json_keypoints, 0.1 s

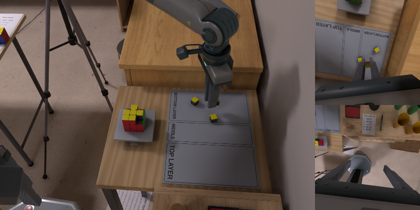R 422 -131 1196, 0 0 -100, 0 -100 0, 128. L 671 394 917, 1 1 -100, -39 92 0, 17. Base. Camera 648 -196 1603, -14 62 -77, 98 17 -5
{"right": {"points": [422.0, -130.9, 1316.4, 421.7, -57.0, 1196.4, 421.6, -205.0, 1196.5]}, "left": {"points": [669.3, 393.1, 1037.2, 663.4, 411.0, 917.3, 677.7, 376.8, 917.2]}, "base": [0.0, 0.0, 0.000]}

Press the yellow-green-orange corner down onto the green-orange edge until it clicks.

{"right": {"points": [422.2, -131.1, 1316.3, 422.1, -57.2, 1196.2, 422.0, -205.2, 1196.4]}, "left": {"points": [616.1, 381.0, 1058.0, 618.4, 394.8, 937.9, 614.2, 365.8, 938.1]}, "base": [0.1, 0.0, 0.000]}
